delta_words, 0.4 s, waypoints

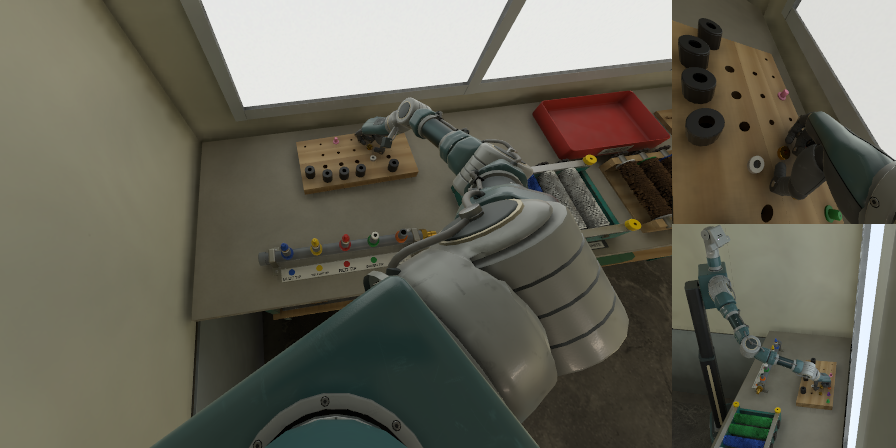R 115 727 606, 0 100 2, -82 -1 58, 19, tips 17 23 107, 17 70 108, 6 44 74, -10 40 66, -22 39 59. Base. Head -34 66. Camera 754, 0 91 40, 100 0 0

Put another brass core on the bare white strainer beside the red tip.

R left 1 down 2 tipaway 0 close 7t500505500i500495500m500500500r500500500l500500500 B500500500
